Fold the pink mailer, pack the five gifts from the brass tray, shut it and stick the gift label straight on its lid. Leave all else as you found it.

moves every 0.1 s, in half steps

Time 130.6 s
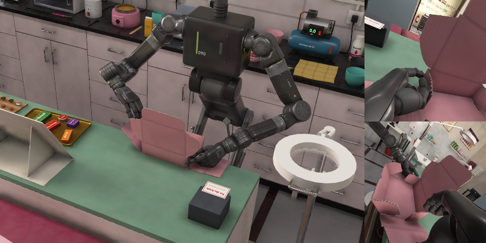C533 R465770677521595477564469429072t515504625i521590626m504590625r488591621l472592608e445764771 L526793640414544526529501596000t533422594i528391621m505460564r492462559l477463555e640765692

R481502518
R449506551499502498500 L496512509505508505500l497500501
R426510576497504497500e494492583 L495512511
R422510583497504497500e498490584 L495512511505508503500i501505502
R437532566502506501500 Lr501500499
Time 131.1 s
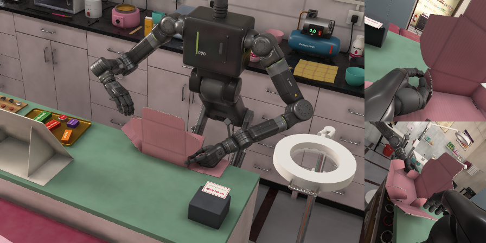C533 R451772692522594474561466429072t515504625i521590625m504591625r488591621l472592608e444762785 L526793641415544528532501595000t533422594i529390621m505460564r492462559l476463555e642762689

R460564541509508506500
R497572512509510506500
R534554488502510501500
R558528478494514490500 Lr501500500l497499502
R564510478491520481500
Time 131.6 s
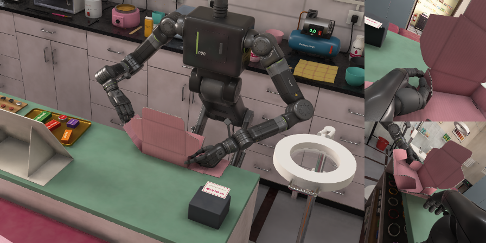C533 R455785693521594473553466422072t515504625i521590625m504591625r488591621l472592608e450766793 L526793641415544528532501595000t533422594i529390621m506460564r493462559l475463555e642761688

R567498483490526477500
R566490484489530478500 Lr501500500
R568484485489532480500 L493512511503506503500
R566484486489534480500e585536523 Lr501500500l498499501
R561486487489534478500e594534521 Lr501500499
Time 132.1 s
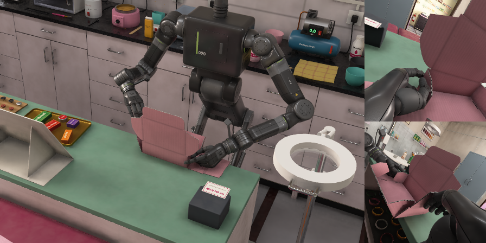C533 R472782690529586458523451416072t515504625i521590625m504591625r488591621l472592608e467775799 L526793641415544529533502594000t533422594i529390621m506460564r494462559l474463555e642761687

R555488488489534478500e599530518 Li500506502r502500499
R553490489491532481500e604522515 Ll498500502
R552492491493532481500e606516516 Ll497500502
R548498492491534485500e597506524
R544506491490538489500i501501500e594496529 Lr502500500
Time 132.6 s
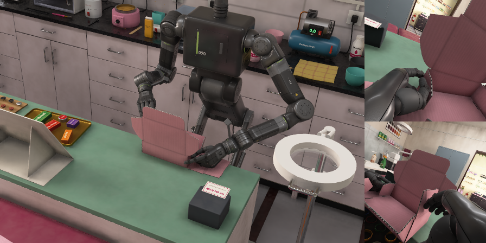C533 R485780687526577442489443419072t515504625i520590625m504591625r488591621l472592608e493780803 L526793641415544529533502594000t533422594i529390622m506460564r495462559l473464555e642761687

R543510493491538494500e602490529 Ll497499502
R544512491491538496500e612484522 Li500506501
R529508483494528498500i501502500e585490500 Ll496499502
R510502470502514501500i502501500e533504476 Lr502500500
R494500459508504502500e490518460
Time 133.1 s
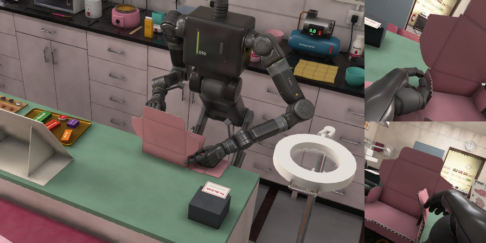C533 R491780683513574434468440427074t515502625i521591625m504591625r488591621l472592608e514778805 L526793641415544529533502594000t533422594i529391621m506460564r496462559l473464555e642760686

R487500455508500502500e471522455 Ll495500503
R485500457508500502500e464520455
R485500457509500504500t500502499e460518454 L493510511505502503500
R489504462515498506500i501499500e457514453 Li500505502l495499503
R498508470525494509500t501504500e453514452 Li501505503
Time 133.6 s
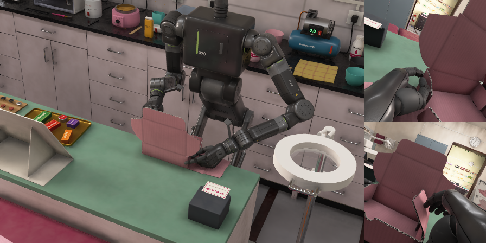C533 R488780675510580440470445422075t514501624i522592625m504591625r488591621l472592608e506783794 L526793640415544529533502594000t533422594i528389620m506460564r496462559l472465555e642761687

R503510480532492511500e445510448 L492512514
R505510483536492514500t502505500i500498500e439508442 Li501507503l495498503
R504510485535492516500e435504441
R504512486533490515500t502506501e431500440
R504512486533490517500e429494440 Li501508503m500500499
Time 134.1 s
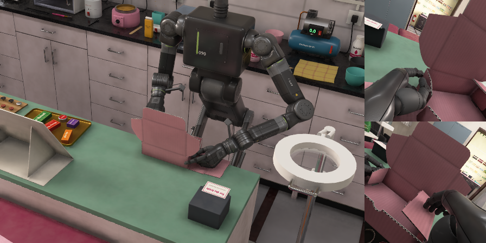C533 R489782672503593464481466408073t515502624i522590625m504591625r488591621l472592608e491785780 L526793640415544528533502595000t533422594i528389621m506460564r496462559l472464555e642761687

R506512487533490517500t502505501e430490436
R505514489529484514500e437486442 Li501509503
R504516491525476507500m501499501e447486457 Li501508503
R504518493522472502500t501506500i499501500 Li502509503
R503518495523470500500t501506500
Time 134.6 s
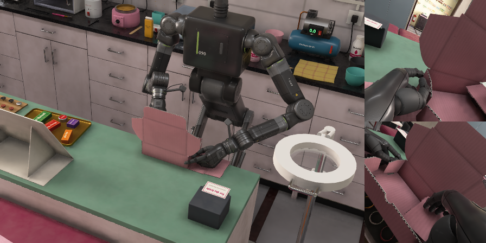C533 R491783671499599483499483401073t516503624i521590625m504591625r488592621l472592608e478782768 L526793640415544528533502595000t533422594i529390622m506459564r496462559l472464555e642761687

R503516497523470500500
R503518497525472500500r500498501
R499518504523472500500m500499500r500497501 Li500507502
R492516514518470501500t499504501r500496501 Lm501500500
R487512519512476501500 Li500506501
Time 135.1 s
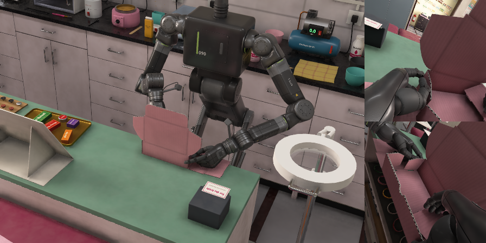C533 R493786673500600498523498403068t516507625i521591625m504590626r488594622l472592608e470778761 L526793640415544529533502594000t533422594i529393622m507459564r496462559l472464555e642761687

Rt499499500m500501499r500494500
Rt499496500m500501500r499494500 Li500504501
Rr499493500 Li500505501
R494504500
R491504502504496501500 Li500504501
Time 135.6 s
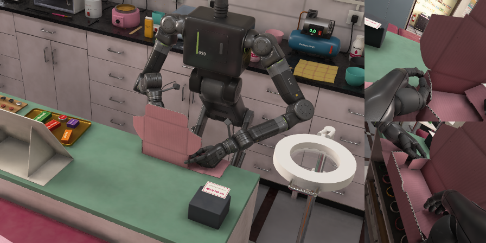C533 R492786674500600499527499404072t515504625i521591625m504591626r488592621l472592608e468777762 L526793640415544529533502594000t533422594i529393622m507459564r497462559l472464555e642761687

R486504507504484501500r499494501 Li499504502
R481506509502470501500r499493501 Lm499501499
R478508505502462499500 Li499503501
R479510494502460499500t500501500i500496501m500497500r500497500l500497501 Li500502501
R483510487504460501500t500502500i500496501m500496500r501500500 Li500501501
